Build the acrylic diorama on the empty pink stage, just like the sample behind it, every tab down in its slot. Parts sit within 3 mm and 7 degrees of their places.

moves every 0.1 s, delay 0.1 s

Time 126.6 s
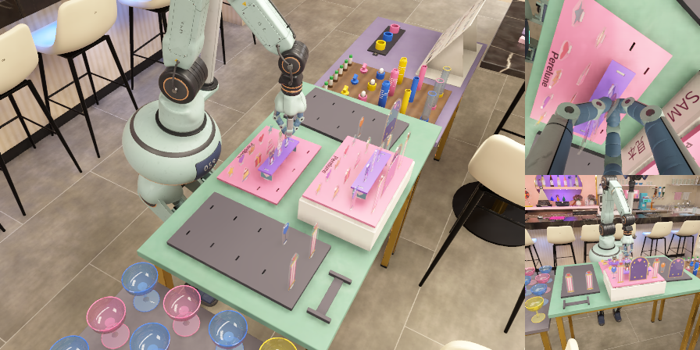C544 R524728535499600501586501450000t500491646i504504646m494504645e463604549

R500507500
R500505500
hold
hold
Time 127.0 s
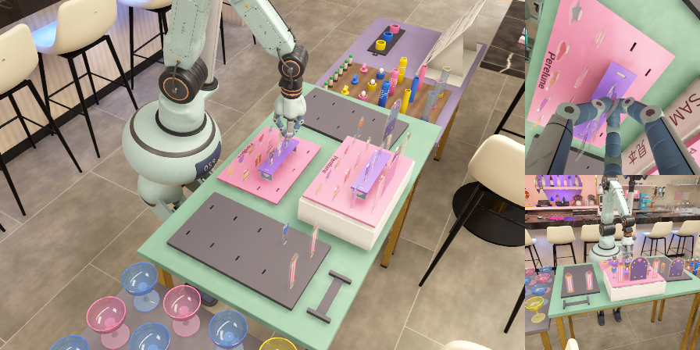C544 R524729535499600501586501450000t500491646i504504646m494504645e465605549

Rt500522486i475484477m526484478
R500501500t500508496i490494494m510494494
Rt500499500i501500500m499500500
R500500500t500497500i502501500m497501500
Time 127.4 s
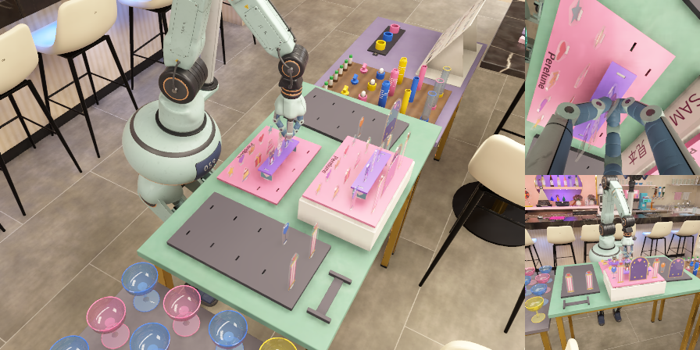C544 R524729535499600501586501450001t500490646i505505646m494505645e465605549

R500494500t500496500i504502500m496502500
R500484500t500489500i511505500m491505501
R504469502t500488500i511505500m491504501
R510459504500501500500t500494500
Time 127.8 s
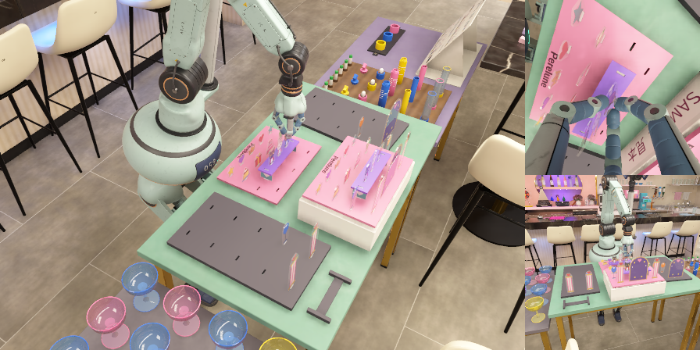C544 R524722535499600501586501450020t500479646i514509646m486509646e460603550

R522461509m496501500
R535470514500501500500t500502500m498501500
R545485518500502500500
R550498520500502500500
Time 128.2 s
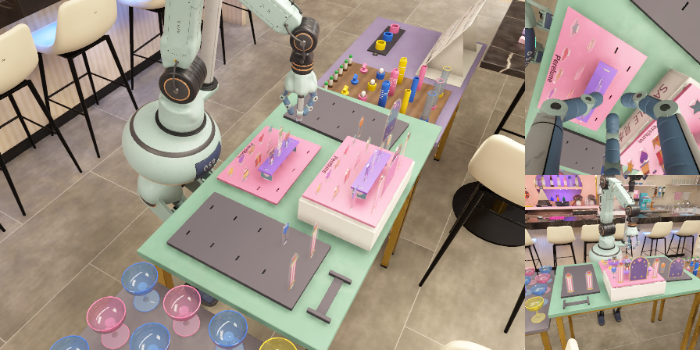C544 R535709540499600500586501448026t500478646i518511646m482510646e463604550

R551508520500502500500
R551514520500502499500
R549517520500502499500
R549518520500502499500
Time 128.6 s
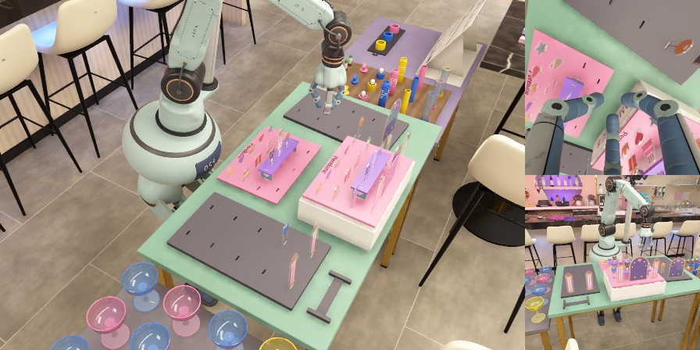C544 R557713549498600500584501446026t500479646i518511646m482511646e483611550

R549520519500502499500
R547520519500502498500
R541518516
R533516513500501499500
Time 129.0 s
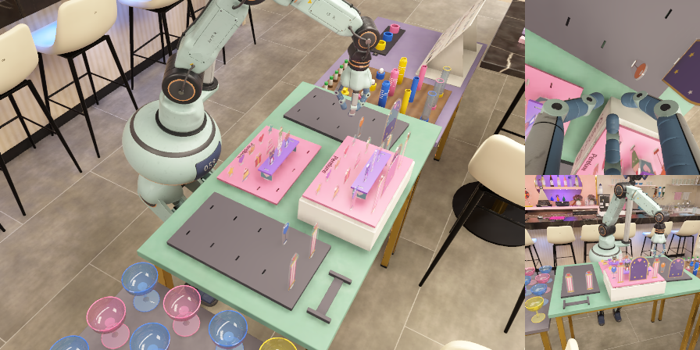C544 R577721558499600500582501443026t500479646i518511646m482511646e501621553

R522512508
R513509505
R506505502
hold
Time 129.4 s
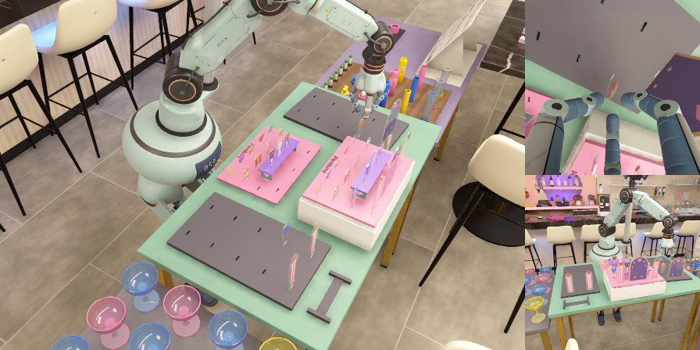C544 R586726562499600500582501443026t500479646i518511646m482511646e508627555

hold
hold
R500510500t500504500i497497500m504498500
R500521500
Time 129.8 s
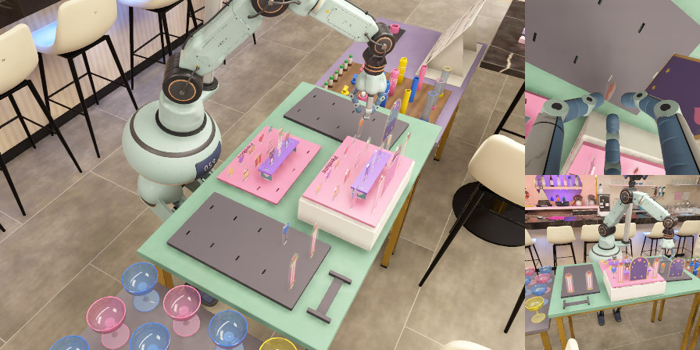C544 R586728561500600500582500443024t500480646i518511646m483510646e508627555

R500522500t500504500i497497500m504498500
R499516501t500504500i496498500m504497500
R499509501t500504500i496498500m504497500
R499504501t500504500i496498500m504497500
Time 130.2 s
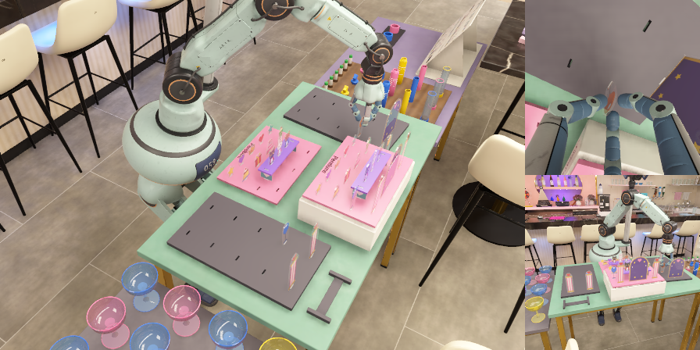C544 R586735562499600500582500443012t500486646i513507646m488507647e510629555

Rt500504500i496498500m504498500
Rt500504500i496498500m504498500
Rt500499500i496498500m504497500
Ri495497500m500499500
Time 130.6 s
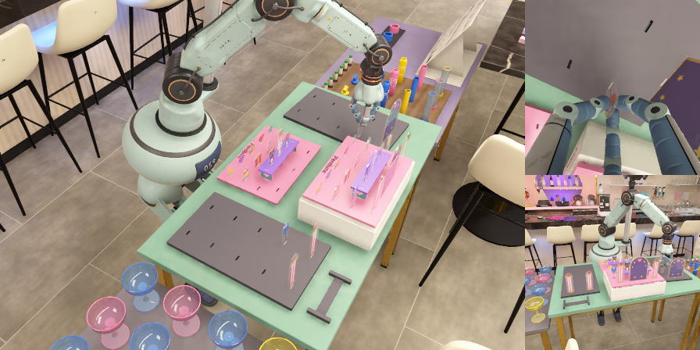C544 R586735562500600500582500443006t500488647i509506647m491506647e510629555

Rt500499500i495497500
Ri497498499m501499499
Rt500512494i486492490m516491490
Rt500523486i474485477m529484477
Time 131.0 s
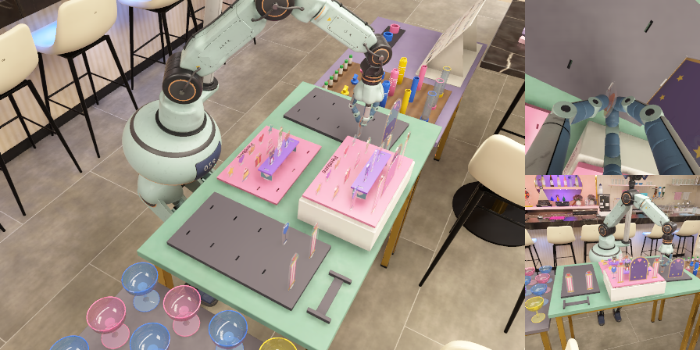C544 R586735562500600500582500443002t500487646i505504646m493504646e510629555

Rt500530479i467480466m535480466
Rt500528480i468481467
hold
Rt500527481
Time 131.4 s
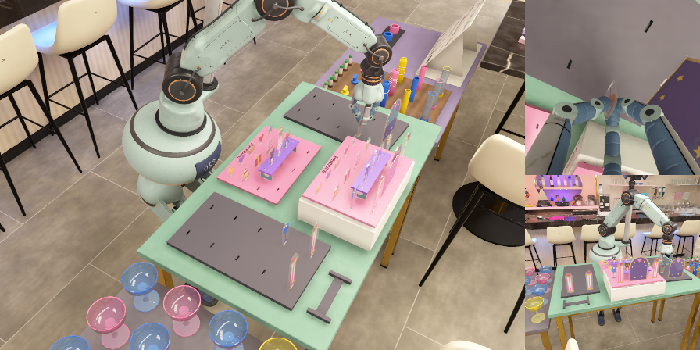C544 R586735562500600500582500443000t500489645i504503645m495503645e510629555

hold
R499499500
R499494500
R499489500
R495483500
R488481498
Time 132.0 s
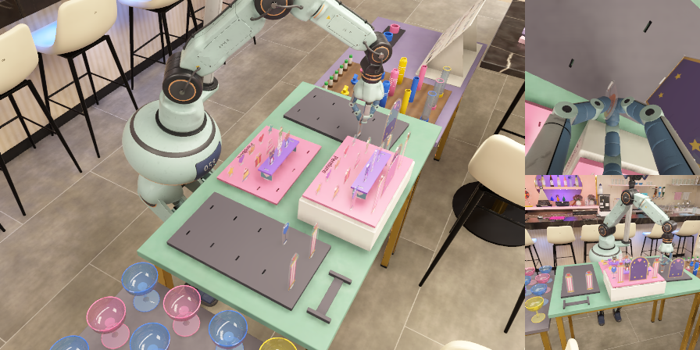C544 R585732562500600500582500443000t500489645i504503645m495503645e508627555

R474485495500499500500
R460491492501498500500
R451496491501498500500
R448499490500498501500
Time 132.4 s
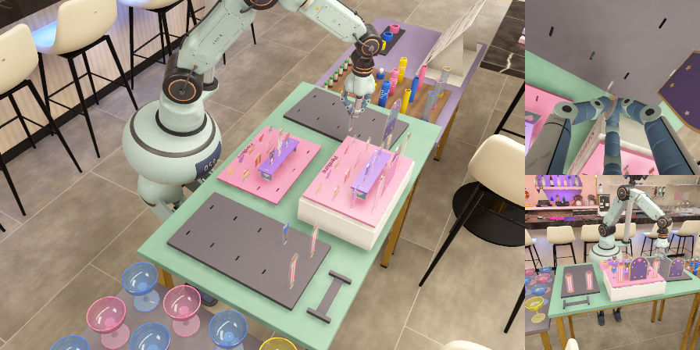C544 R572727559500600500583500444000t500489645i504503645m495503645e495617553

R448500490500497501500
R448500491500497501500
R448501490500498501500
R452503491500498502500
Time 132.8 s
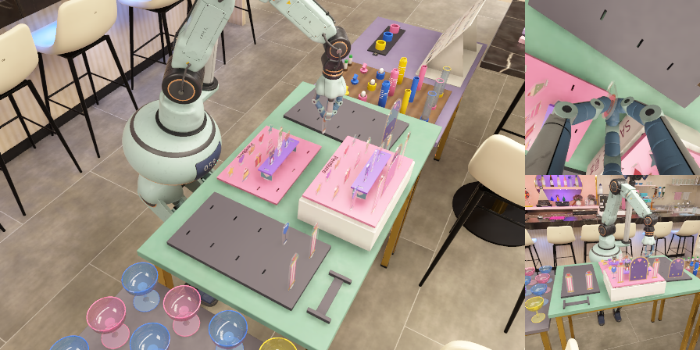C544 R546727554500600500585500448000t500489645i504503645m495503645e478609551

R462507493500498502500
R473510495
R485511497
R495510499
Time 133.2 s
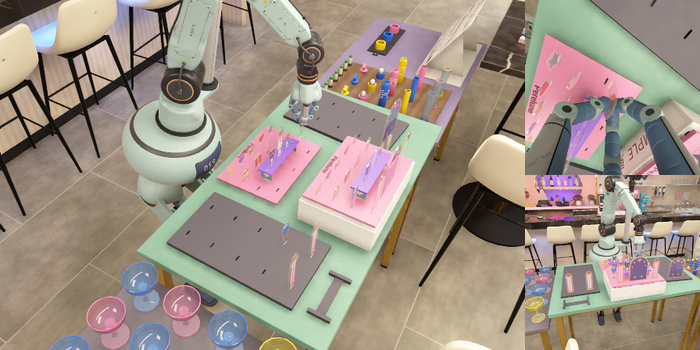C544 R534730551499600501586501449000t500489645i504503645m495503645e472606550

R500506500
hold
R500500500
hold
hold
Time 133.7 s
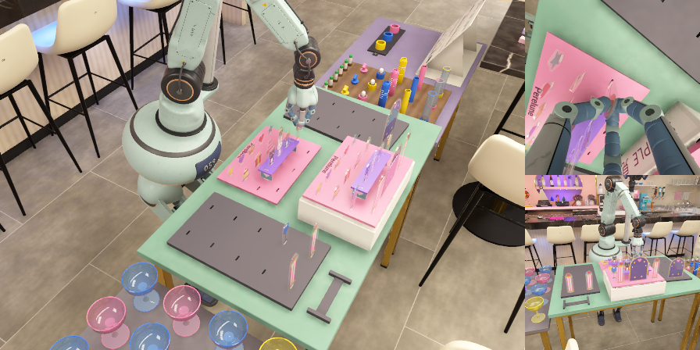C544 R534732551498600500586502449000t500489645i504503645m495503645e473607550

R501502500
R501503501
R500504500
R500505500
R500506500
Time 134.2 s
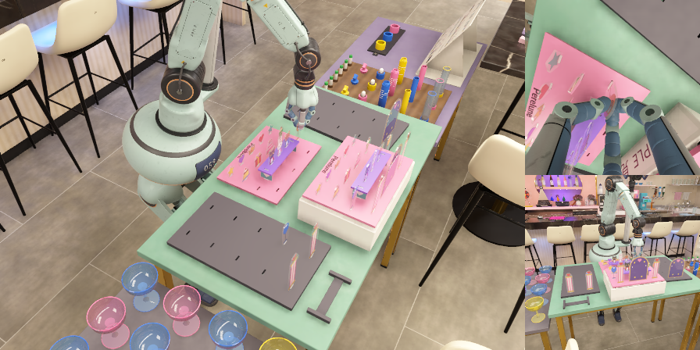C544 R534733551498600500586502449000t500489645i504503645m495503645e475607550

R500507500
hold
hold
hold
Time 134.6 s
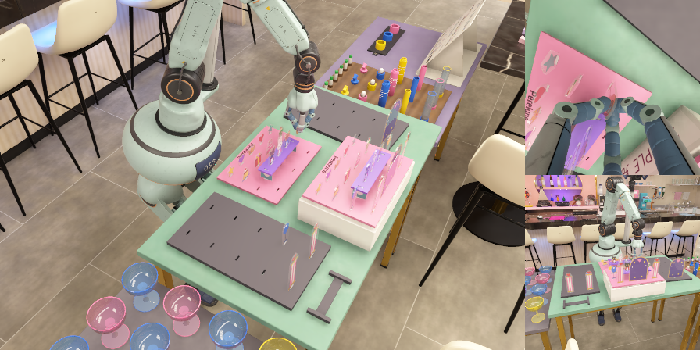C544 R534735551498600500586502449000t500489645i504503645m495503645e476608550

R500501500t500515492i482489486m519489486
Rt500501500i499500500m501500500
Rt500498500i502501500m498501500
R500500500t500496500i503502500m497502500
R500494500t500490500i511506500m490505500
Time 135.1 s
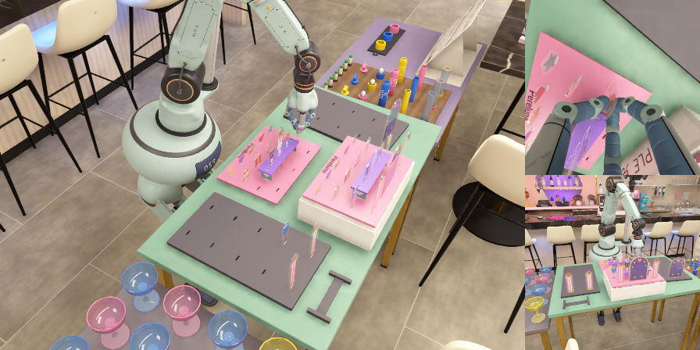C544 R534735551498600500586502449004t500487646i506505646m493505646e476608550

R500485499t500488500
R499473494t500494501i509504501m492504501
R498464485t500500501
R495466471
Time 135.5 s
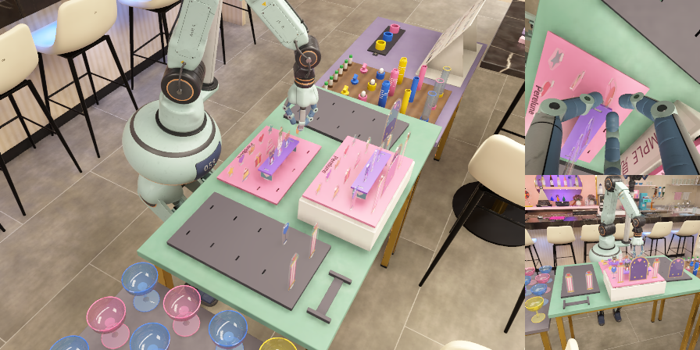C544 R534727550499600500586501449025t500477646i516510646m484509646e468605550

R494474460m498501500
R494482452i501501500
R493490448499500500500
R493496447
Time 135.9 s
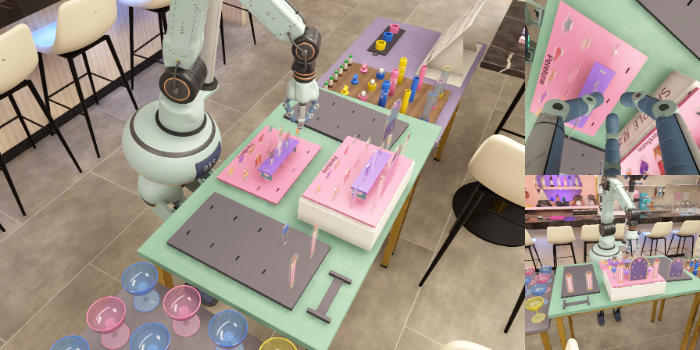C544 R531716532499600501586501449026t500479647i518510647m482510646e463604549

R493499447
R493503446
R493505446
R493506446
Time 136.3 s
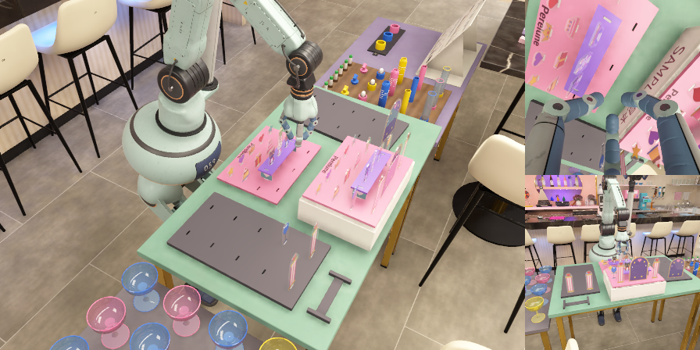C544 R529716508499600501586501449026t500479647i518511647m481511646e468606545

R493507446
R493508448
R493508447
R493509446
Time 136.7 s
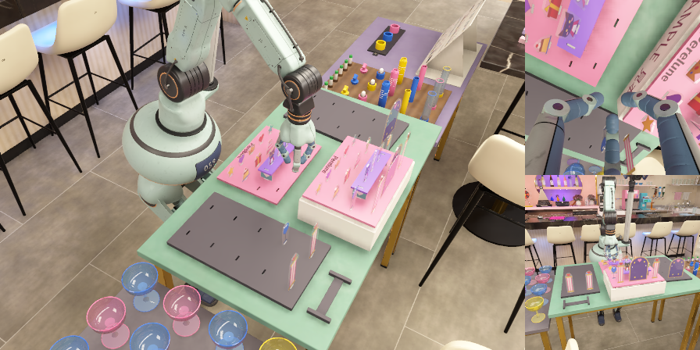C544 R526719485499600501586501449026t500479647i518511647m481511646e475610535

R494509447
R494509448
R493509450499501500500
R494509456
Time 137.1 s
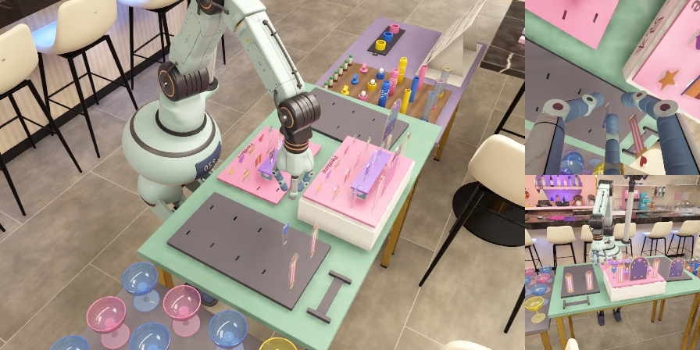C544 R523723460499600501586501449026t500479647i518511647m481511646e480617522

R495508464
R497506477
R499505486
R499503494
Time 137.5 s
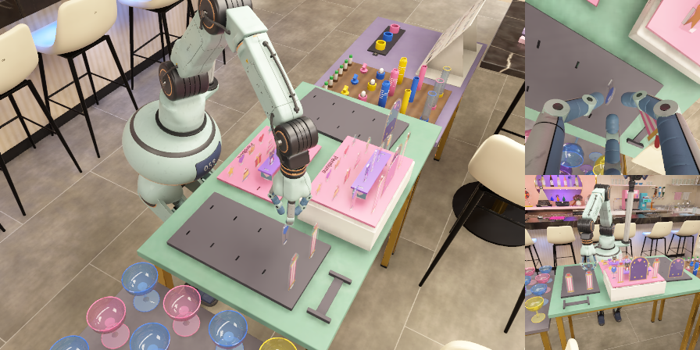C544 R522726449499600501586501448026t500479647i518511647m481511646e482622514

R500501499499500499500
hold
R500500500
R500502500t500506500i496497500m504498500
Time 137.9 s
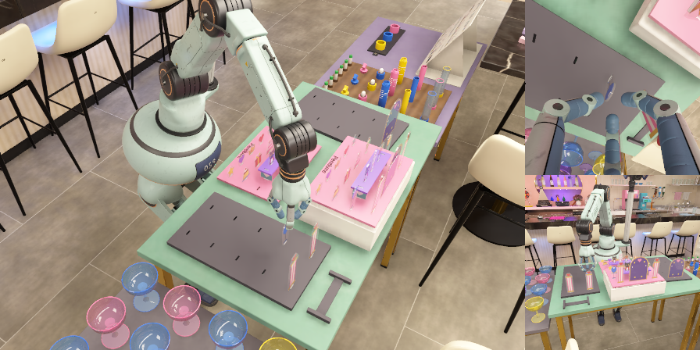C544 R521726448500600500586500448026t500479647i518511647m481511646e481622514

R500511500
R500520500t500506500i496497500m504498500
R500521500t500506500i495497500m504498500
R500517501t500506500i495498500m504498500
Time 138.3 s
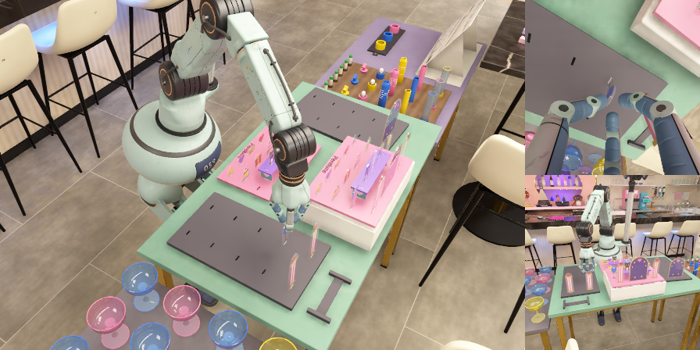C544 R521732448500600500586500448016t500485647i514508647m485509646e483624512

R499509501t500506500i495497500m504498500
Ri495497500m504497500
Rt500500499i500499499m504497500
R499501500m505497500
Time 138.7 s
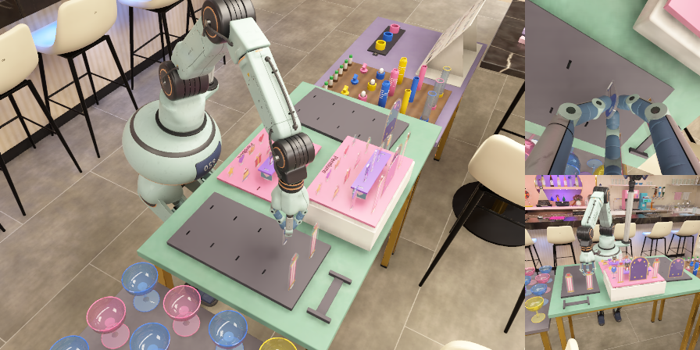C544 R521735448500600500586500448007t500489648i510507648m489507647e483625511

Ri501500499m505496499
R500500500m506496499
Rt500507497i493496496m508495495
Rt500518490i479487486m521487484
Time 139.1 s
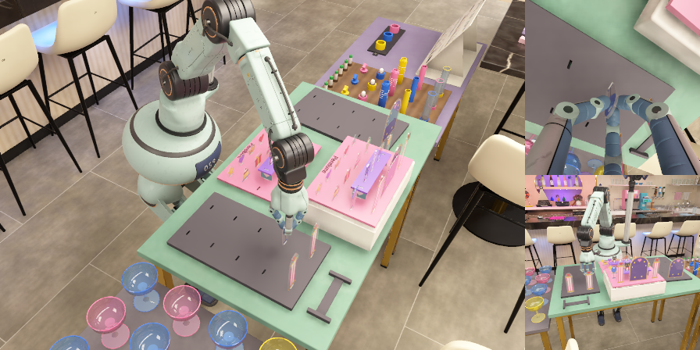C544 R521735448500600500586500448006t500488647i511507646m493505648e483625511

R500499500t500528481i469482473m530481470
R500494500t500530478i469481471m532479467
R500489501t500529479i469481471m531479468
R498485505
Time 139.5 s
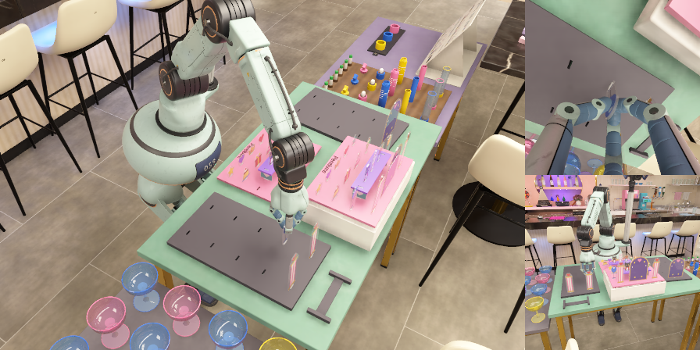C544 R521734448500600500586500448000t500491645i506505644m496505645e483624512

R496483512
R491486525500499501500
R487491537
R484495546
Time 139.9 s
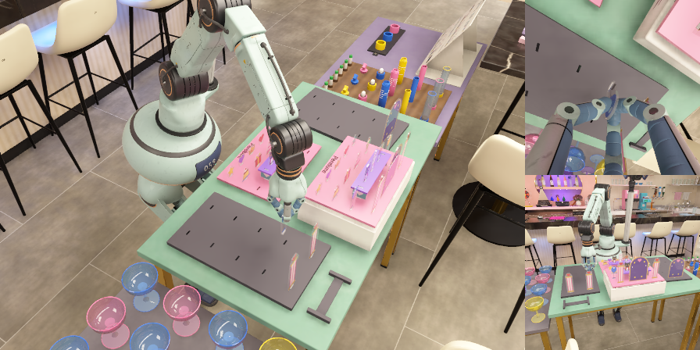C544 R517727458500600499586500449000t500491645i506505644m496504645e478617521

R482498549
R482499551
R482500551501500501500
R483502550m530478469
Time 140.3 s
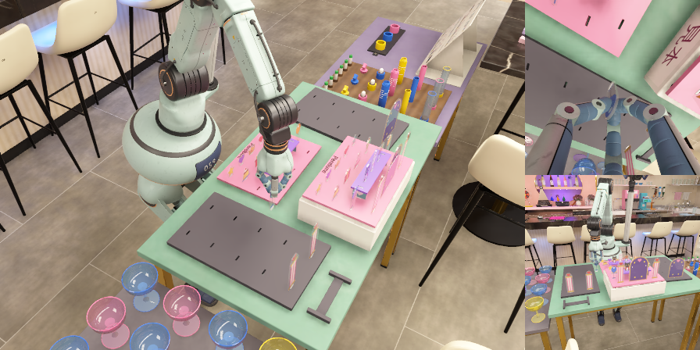C544 R510726477500600499586500449000t500491645i506505644m496504645e470608536

R483504547
R486506537
R491509527501499500500
R496511514
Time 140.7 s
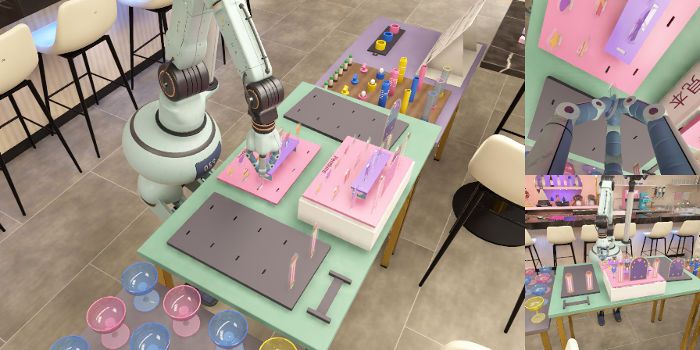C544 R503728495499600499586500449000t500491645i506504644m496504645e464605545

R498511505
R500507500
R500502500501500500500
hold
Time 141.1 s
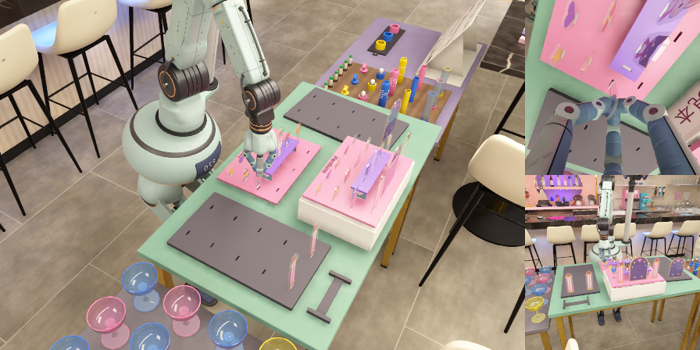C544 R502732498499600500586501450000t500491645i506504644m496504645e465605544

hold
R500501500
R501503501
R501504501t501529479m529478469
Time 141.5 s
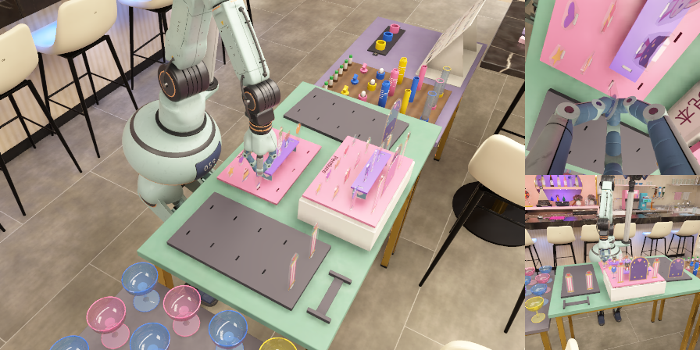C544 R503733498499600501586501450000t500491645i506504644m496504645e466605543

R500504499
R500506499
R500507500
R500505501
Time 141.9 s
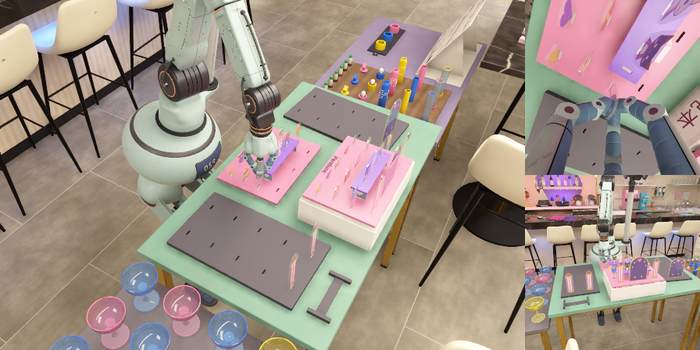C544 R503735498499600501587501450000t500491646i505504644m496504645e467606542

hold
Rt500528480m532480467
hold
Rt500522486i476485480m526484477
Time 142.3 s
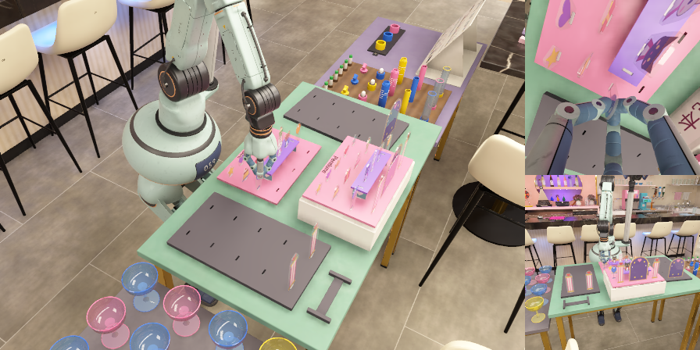C544 R503735498499600501587501450000t500491645i506505644m496504645e467606542

Rt500508496i491494494m510494494
R500501500t500499500i501500500m499500500
Rt500497500i502501500m497501500
R500500500t500496500i504502500m496502500
R500494500t500488500i510505501m488506500
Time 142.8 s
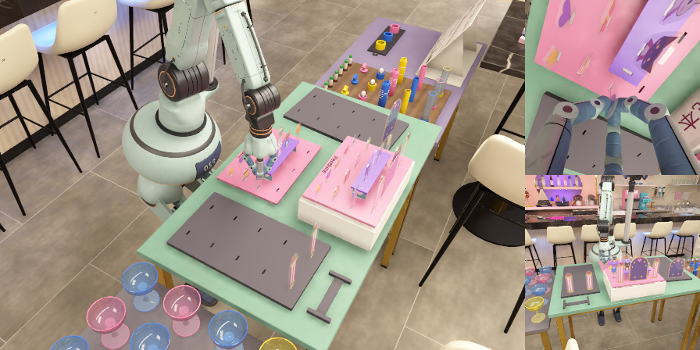C544 R503735498499600501587501450005t500487646i508506645m493506646e467606542

R500486499t500487500i510505502m488506501
R500473497t500493501i509504502
R502462491t500499500
R505460480t500501500m498500500
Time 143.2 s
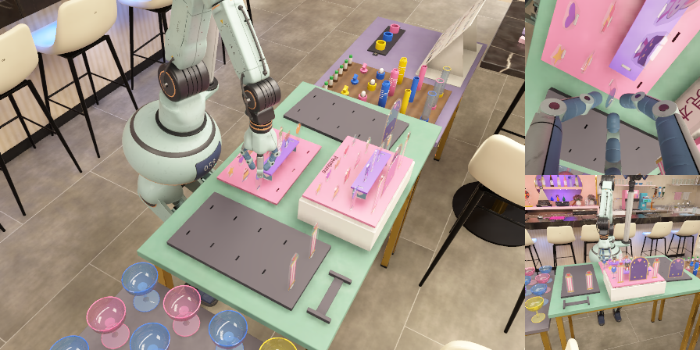C544 R503727497499600501587501450028t500476647i518511646m482512647e462604547

R508464469
R510473459500501501500m499500500
R511483452
R512492450
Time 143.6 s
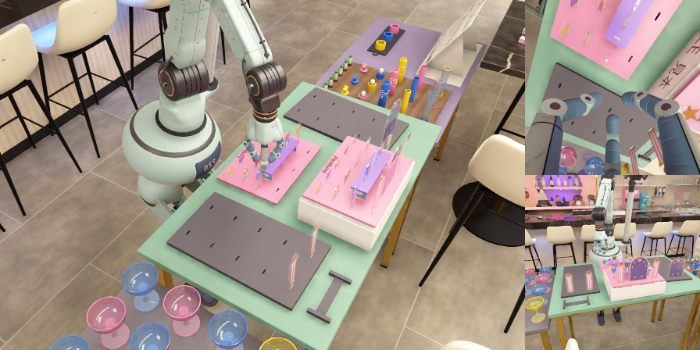C544 R507713483499600501586501449029t500477646i519511647m481512647e465606542

R513496449
R513500450499500499500
R513501449
R513502449
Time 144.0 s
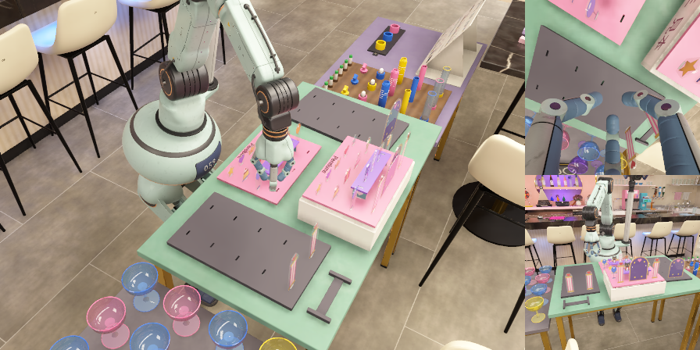C544 R512711461499600501586501449029t500477646i519511647m480512647e474613526

R512502449
R512502449
R513501448
R513502450
